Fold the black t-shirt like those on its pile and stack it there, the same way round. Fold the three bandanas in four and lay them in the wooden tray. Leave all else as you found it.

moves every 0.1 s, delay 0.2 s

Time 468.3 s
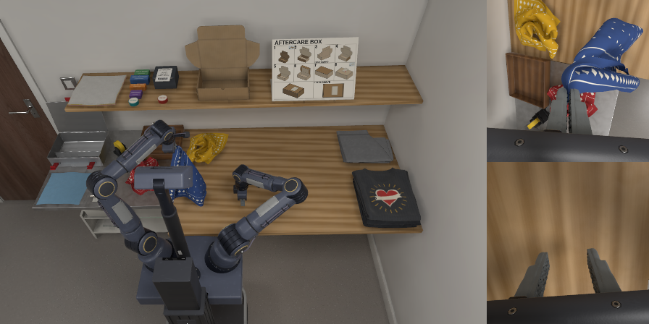C549 R490892525500600500498500400044e547809479 L412801542501589546498546411002e359764458

hold
hold
hold
hold
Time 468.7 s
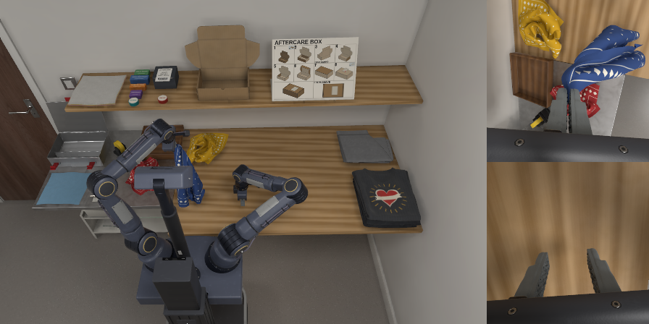C549 R490892525500600500498500400044e547809479 L412799542501588547498547412002e360764458

hold
L499499499
hold
hold
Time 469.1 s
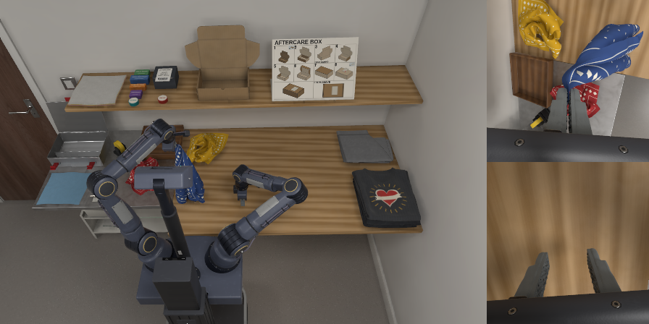C549 R490892525500600500498500400044e547809479 L412799542501588547498547412002e360764458

hold
hold
hold
hold
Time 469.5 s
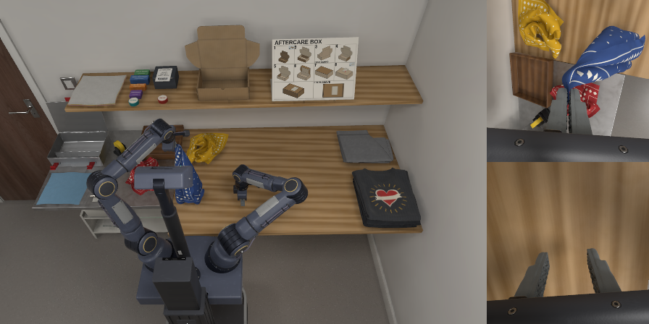C549 R490892525500600500498500400044e547809479 L412799542501588547498547412002e360764459

hold
hold
hold
hold
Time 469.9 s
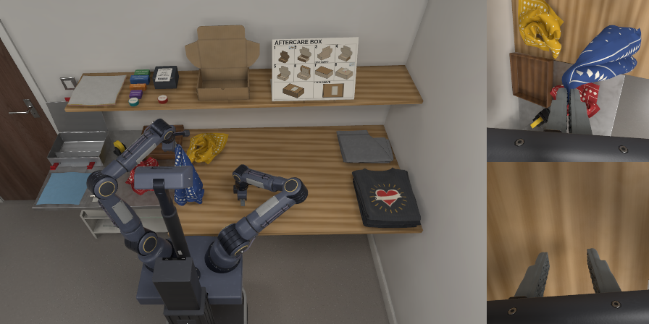C549 R490892525500600500498500400044e547809479 L412799542501588547498547412002e360764459

hold
hold
hold
hold
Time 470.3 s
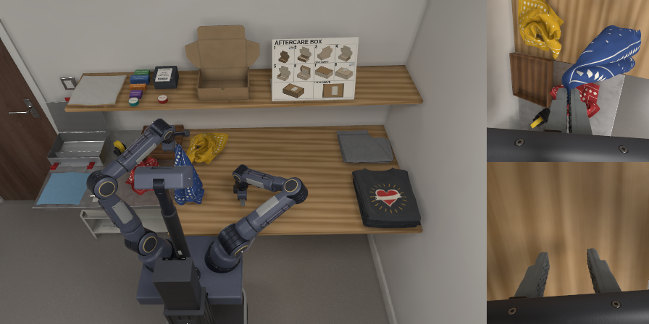C549 R490892525500600500498500400044e547809479 L412799542501588547498547412002e360764459

hold
hold
hold
hold
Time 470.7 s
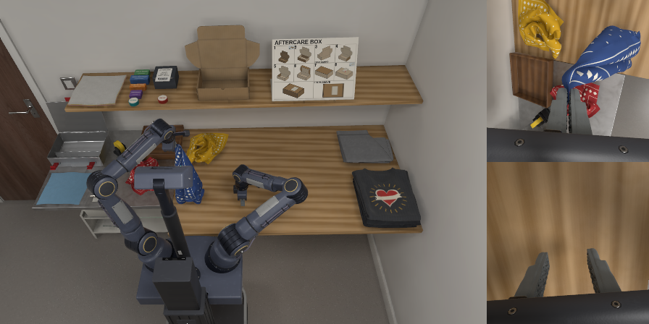C549 R490892525500600500498500400044e547809479 L412799542501588547498547412002e360764459

hold
hold
hold
hold
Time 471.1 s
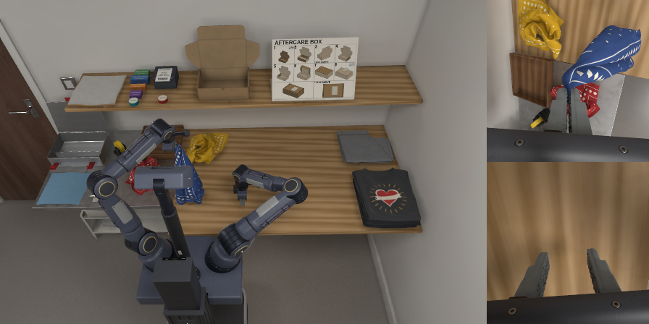C549 R490892525500600500498500400044e547809479 L412799542501588547498547412002e360764459

hold
hold
hold
hold
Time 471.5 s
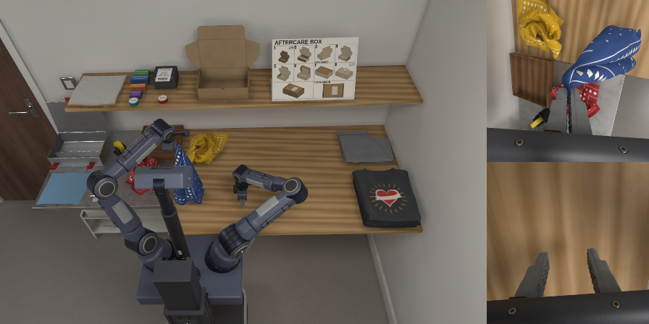C549 R490892525500600500498500400044e547809479 L412799542501588547498547412002e360764459

hold
hold
hold
hold
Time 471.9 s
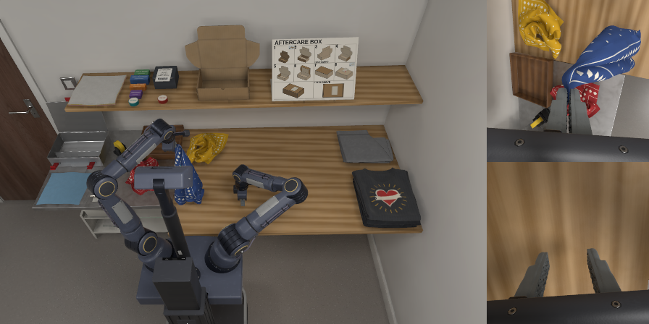C549 R490892525500600500498500400044e547809479 L412799542501588547498547412002e360764459

hold
hold
hold
R499499499
